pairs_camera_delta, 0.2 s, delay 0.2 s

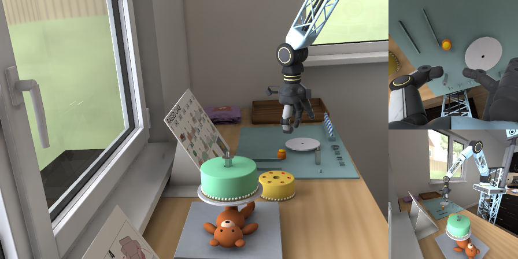R 362 -2 1504, 9 94 33, 53 -32 78, 40, tips 0 -33 158, 30 123 158, 0 30 160, -30 125 157. Camera 1398, -9 -95 -31

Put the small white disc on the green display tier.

position x=+51 y=-2 z=+83 rotation rx=+0.9 ry=+1.9 rz=+0.3 grip=-1 thumb thumb_x=+0 thumb_y=+0 thumb_z=+0 index index_x=+0 index_y=+2 index_z=-2 middle middle_x=+0 middle_y=+1 middle_z=+0 ring ring_x=+0 ring_y=-1 ring_z=+1
